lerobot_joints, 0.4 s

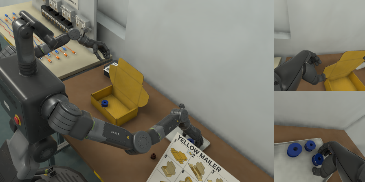R joints 54 33 -42 50 18 -67 63, 632 -451 25, 0 0 -100, 63 -77 0, 54, tips 15 13 124, 21 82 126, 4 81 125, -12 82 122, -28 84 109. L joints 37 44 -19 95 80 -60 34, 548 210 223, -1 -77 -64, -100 1 0, 36, tips 15 -21 125, 21 -72 125, 4 -72 125, -13 -73 122, -27 -74 109. Torso joints 313. Base. Camera -322 -838 1171, 57 49 -66, 73 -68 12
{"right_j1.pos": 53.5, "right_j2.pos": 32.6, "right_j3.pos": -42.0, "right_j4.pos": 49.8, "right_j5.pos": 18.2, "right_j6.pos": -67.0, "right_j7.pos": 63.1, "right_grip.pos": 56, "right_thumb_x.pos": 15.4, "right_thumb_y.pos": 12.5, "right_thumb_z.pos": 124.2, "right_index_x.pos": 21.3, "right_index_y.pos": 81.6, "right_index_z.pos": 125.7, "right_middle_x.pos": 3.5, "right_middle_y.pos": 80.7, "right_middle_z.pos": 124.9, "right_ring_x.pos": -12.2, "right_ring_y.pos": 82.0, "right_ring_z.pos": 121.7, "right_little_x.pos": -27.8, "right_little_y.pos": 83.7, "right_little_z.pos": 109.3, "left_j1.pos": 36.7, "left_j2.pos": 44.0, "left_j3.pos": -19.3, "left_j4.pos": 94.6, "left_j5.pos": 79.8, "left_j6.pos": -60.3, "left_j7.pos": 34.0, "left_grip.pos": 38, "left_thumb_x.pos": 14.8, "left_thumb_y.pos": -21.0, "left_thumb_z.pos": 124.6, "left_index_x.pos": 20.5, "left_index_y.pos": -71.8, "left_index_z.pos": 125.2, "left_middle_x.pos": 4.0, "left_middle_y.pos": -72.3, "left_middle_z.pos": 125.5, "left_ring_x.pos": -12.7, "left_ring_y.pos": -72.8, "left_ring_z.pos": 121.6, "left_little_x.pos": -27.0, "left_little_y.pos": -74.4, "left_little_z.pos": 109.0, "t1.pos": 312.7, "forward.pos": 0.0, "left.pos": 0.0, "turn_left.pos": 0.0}

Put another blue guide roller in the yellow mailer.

{"right_j1.pos": 53.5, "right_j2.pos": 32.8, "right_j3.pos": -41.9, "right_j4.pos": 50.0, "right_j5.pos": 18.3, "right_j6.pos": -67.1, "right_j7.pos": 63.1, "right_grip.pos": 37, "right_thumb_x.pos": 15.4, "right_thumb_y.pos": 24.5, "right_thumb_z.pos": 124.2, "right_index_x.pos": 21.3, "right_index_y.pos": 70.6, "right_index_z.pos": 124.7, "right_middle_x.pos": 3.5, "right_middle_y.pos": 69.7, "right_middle_z.pos": 124.9, "right_ring_x.pos": -12.2, "right_ring_y.pos": 71.0, "right_ring_z.pos": 121.7, "right_little_x.pos": -27.8, "right_little_y.pos": 72.7, "right_little_z.pos": 109.3, "left_j1.pos": 36.7, "left_j2.pos": 44.0, "left_j3.pos": -19.3, "left_j4.pos": 94.6, "left_j5.pos": 79.8, "left_j6.pos": -60.3, "left_j7.pos": 34.0, "left_grip.pos": 38, "left_thumb_x.pos": 15.0, "left_thumb_y.pos": -20.6, "left_thumb_z.pos": 124.3, "left_index_x.pos": 20.5, "left_index_y.pos": -71.8, "left_index_z.pos": 125.0, "left_middle_x.pos": 4.0, "left_middle_y.pos": -72.7, "left_middle_z.pos": 124.9, "left_ring_x.pos": -12.6, "left_ring_y.pos": -72.0, "left_ring_z.pos": 121.6, "left_little_x.pos": -27.1, "left_little_y.pos": -73.8, "left_little_z.pos": 109.0, "t1.pos": 312.7, "forward.pos": 0.0, "left.pos": 0.0, "turn_left.pos": 0.0}
